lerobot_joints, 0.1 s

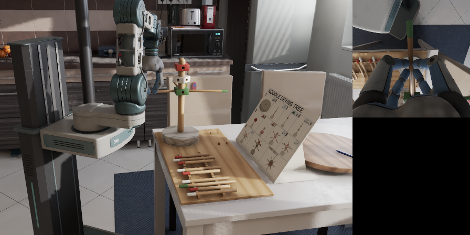R joints -4 -94 0 115 -4 65 26, 155 317 1012, -1 -1 -100, 24 97 -1, 18, tips 0 -19 156, 17 0 155, 0 19 156, -17 0 156. Torso joints 583. Base. Camera 816 -1087 1439, -34 88 -34, 93 36 1
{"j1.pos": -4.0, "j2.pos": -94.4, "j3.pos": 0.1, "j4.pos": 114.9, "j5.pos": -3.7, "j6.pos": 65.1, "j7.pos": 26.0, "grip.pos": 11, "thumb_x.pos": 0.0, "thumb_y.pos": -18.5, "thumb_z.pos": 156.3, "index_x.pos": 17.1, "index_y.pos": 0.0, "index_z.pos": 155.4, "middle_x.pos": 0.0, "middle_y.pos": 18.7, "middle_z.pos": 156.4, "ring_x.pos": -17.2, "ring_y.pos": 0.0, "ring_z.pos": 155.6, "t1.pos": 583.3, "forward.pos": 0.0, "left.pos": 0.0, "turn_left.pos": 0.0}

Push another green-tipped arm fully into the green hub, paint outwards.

{"j1.pos": -4.0, "j2.pos": -93.3, "j3.pos": 0.8, "j4.pos": 114.1, "j5.pos": -4.0, "j6.pos": 65.2, "j7.pos": 25.4, "grip.pos": 2, "thumb_x.pos": 0.0, "thumb_y.pos": -10.8, "thumb_z.pos": 152.5, "index_x.pos": 7.0, "index_y.pos": 0.0, "index_z.pos": 150.4, "middle_x.pos": 0.0, "middle_y.pos": 5.4, "middle_z.pos": 149.7, "ring_x.pos": -6.3, "ring_y.pos": 0.0, "ring_z.pos": 149.9, "t1.pos": 583.3, "forward.pos": 0.0, "left.pos": 0.3, "turn_left.pos": 0.0}
